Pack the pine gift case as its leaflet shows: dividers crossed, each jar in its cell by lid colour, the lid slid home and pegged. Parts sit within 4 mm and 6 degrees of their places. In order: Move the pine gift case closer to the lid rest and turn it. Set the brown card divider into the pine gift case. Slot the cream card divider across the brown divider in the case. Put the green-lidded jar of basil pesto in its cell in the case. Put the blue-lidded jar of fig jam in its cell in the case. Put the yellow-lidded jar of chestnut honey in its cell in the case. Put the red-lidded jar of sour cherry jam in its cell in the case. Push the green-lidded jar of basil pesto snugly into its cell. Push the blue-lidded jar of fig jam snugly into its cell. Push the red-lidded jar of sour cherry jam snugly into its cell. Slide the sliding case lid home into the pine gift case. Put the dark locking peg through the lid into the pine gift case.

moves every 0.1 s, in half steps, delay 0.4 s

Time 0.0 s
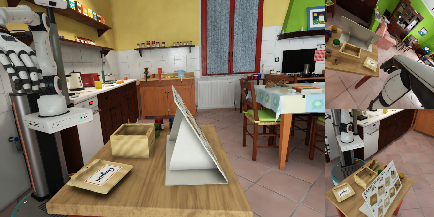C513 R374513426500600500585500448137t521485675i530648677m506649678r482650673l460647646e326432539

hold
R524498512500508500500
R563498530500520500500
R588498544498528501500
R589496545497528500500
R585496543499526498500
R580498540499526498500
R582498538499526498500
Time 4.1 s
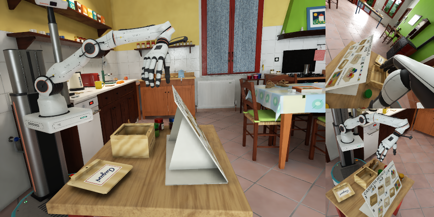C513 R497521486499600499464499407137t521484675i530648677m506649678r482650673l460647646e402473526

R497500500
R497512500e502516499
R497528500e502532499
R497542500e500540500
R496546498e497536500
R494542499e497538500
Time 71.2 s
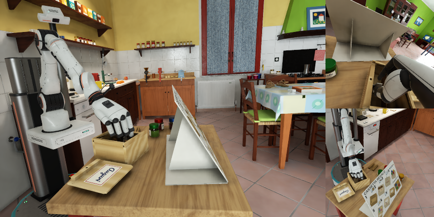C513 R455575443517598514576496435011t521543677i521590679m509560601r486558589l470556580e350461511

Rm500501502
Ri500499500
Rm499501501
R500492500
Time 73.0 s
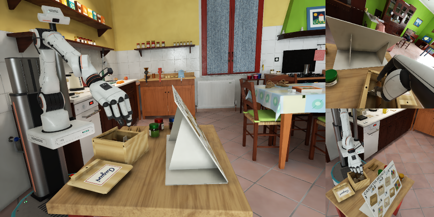C513 R455557443517598514576496435009t521544677i523588678m508562606r486557594l470556584e345458516

Rt501508499i502509502m501500500
Ri502509501
Ri501509501
Ri500509501
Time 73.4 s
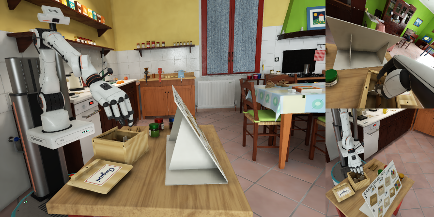C513 R455557443517598514576496435003t521555676i527597680m508562606r486557594l470556584e345458516

Ri500509500
Ri500509500
Ri500508500
Ri500509500
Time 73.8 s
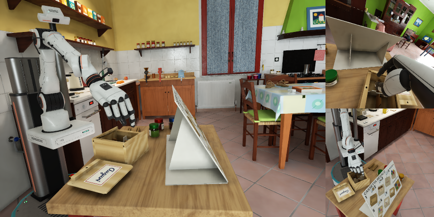C513 R455557443517598514576496435003t522561675i529609682m509562605r486557594l470556584e345458516

Ri500507499
R508496517498492501500
R522492546495480506500i500505499
R532490569493472510500i501507499
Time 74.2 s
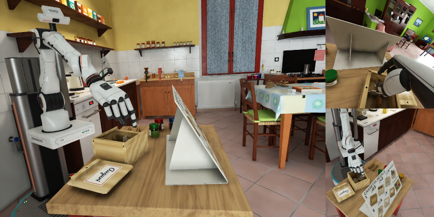C513 R455557443517598514576496435009t522561675i529620682m509562605r486557594l470556584e345458516

R535488576493470510500i501508499
R534490575493470508500i500507499
R533492573493470508500t500501500i500507499
R534496575493468508500i500506499
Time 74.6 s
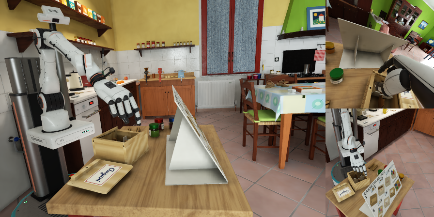C513 R459557451511599512583497445013t522561675i529627681m509562605r486557594l470556584e346458517

R535500573490468507500i500505499
R533504570492470506500i500504499
R528506567492470506500
R522516556494476505500
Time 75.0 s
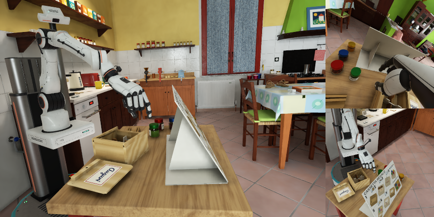C513 R466555467502600508594500465017t522562675i529636679m509562605r486557594l470556584e348459520

R517530542497486502500
R510530523500492500500
R502516509
hold
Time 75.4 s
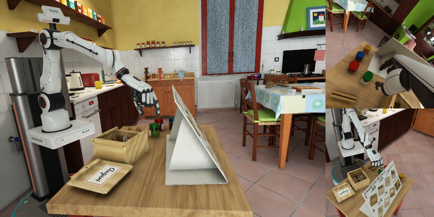C513 R472557481496600500599504486018t522562675i529640678m509562605r486557594l470556584e352459521

hold
hold
hold
hold
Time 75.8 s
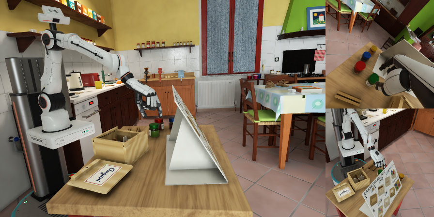C513 R474562484496600499599504490018t522562675i529640678m509562605r486557594l470556584e354460521

hold
R499496498
hold
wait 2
R497522500
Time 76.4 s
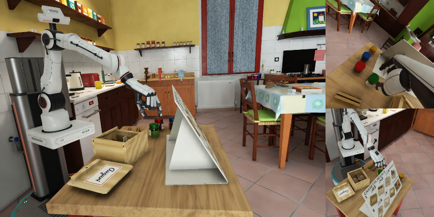C513 R474562484496600500599504489018t522562675i529640678m509562605r486557594l470556584e354460521

R496544501500502500500
R496550501
R498540501
R498530501500500500500
R497522500t500500499
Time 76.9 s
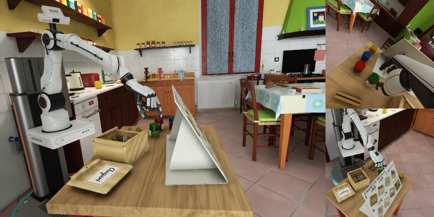C513 R473566484496600500599504489018t522562675i529640678m509562605r486557594l470556584e355461520

R497510500i501501499
R497502500i501503499
Rt501501500i502502499
Ri500499500
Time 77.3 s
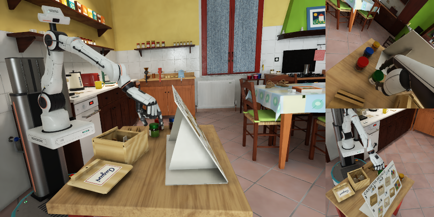C513 R474574484495600500599505489018t522562675i529641678m509562605r486557594l470556584e358462519

Rt503513495i500496500
Rt502512496i500492502
Rt501510496i500492502
Rt501510496i500492502
Rt502510496
